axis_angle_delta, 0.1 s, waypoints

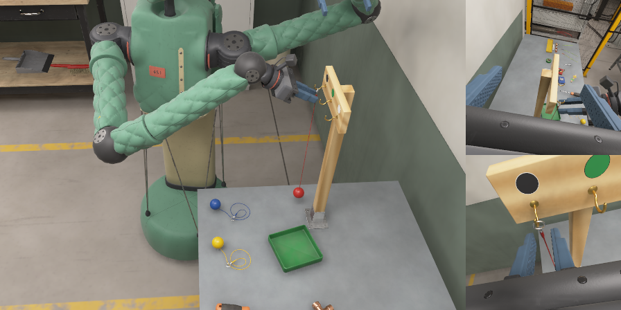R 502 515 497, -14 87 -47, 99 16 0, 22. L 393 581 718, 90 22 -38, 21 -98 -8, 110. Camera 1574 377 1279, -71 -6 -70, -10 99 2

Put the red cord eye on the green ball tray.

right position: -0.1 0.6 -0.3; rotation: 0.75 -0.57 -0.33 0.3
left position: 0.0 -0.1 0.0; rotation: 0.69 -0.72 0.02 0.1
